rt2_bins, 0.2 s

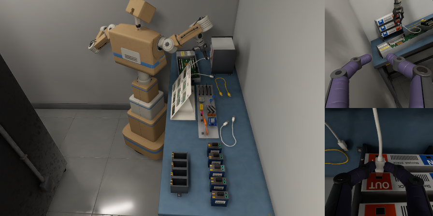R 360 -436 141, 24 -30 -92, 86 51 5, 11, tips 0 -12 146, 0 15 146. L 263 265 246, 39 -92 -7, -87 -35 -34, 24, tips 0 21 146, 0 -20 146. Base. Camera -1289 -1148 1248, 58 43 -69, 56 -83 -6

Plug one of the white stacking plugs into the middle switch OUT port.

0 128 128 128 128 128 128 255 128 129 128 128 129 129 128 128 128 128 128 128 205 128 128 128 128 128 128 128 128 128
